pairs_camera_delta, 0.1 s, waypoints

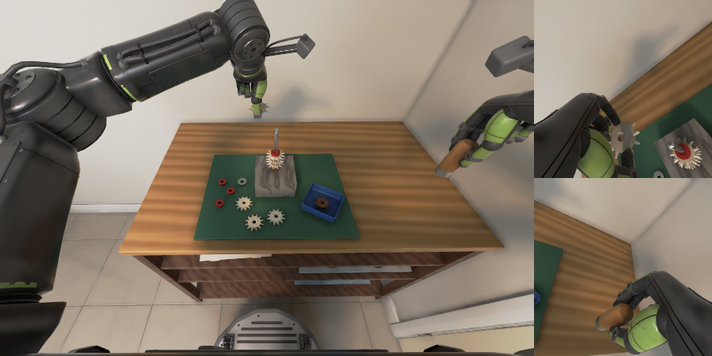R 358 -45 358, -1 66 75, 40 -69 60, 19, tips 15 28 124, 25 65 126, 6 60 124, -10 43 56, -22 42 51. L -22 -178 521, -1 66 75, 0 75 -66, 24, tips 16 -20 107, 16 -74 107, 6 -45 63, -10 -43 56, -22 -42 51. Base. Head 0 49. Camera 1349, 0 -66 -75

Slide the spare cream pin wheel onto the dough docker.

R: position x=+0 y=+0 z=-1 rotation rx=+0.1 ry=+0.5 rz=+0.5 grip=-14 thumb thumb_x=+4 thumb_y=+22 thumb_z=-7 index index_x=-3 index_y=-16 index_z=-6 middle middle_x=-1 middle_y=-6 middle_z=-3 ring ring_x=+0 ring_y=+0 ring_z=+0 little little_x=+0 little_y=+0 little_z=+0 | L: position x=+37 y=+15 z=-16 rotation rx=-0.3 ry=+0.2 rz=+0.3 grip=-15 thumb thumb_x=+1 thumb_y=-7 thumb_z=-2 index index_x=+1 index_y=+6 index_z=-2 middle middle_x=+0 middle_y=+0 middle_z=+0 ring ring_x=+0 ring_y=+0 ring_z=+0 little little_x=+0 little_y=+0 little_z=+0 | base forward=+0 left=+0 turn_left=+0.0 | head pan=+1.0 tilt=-0.9
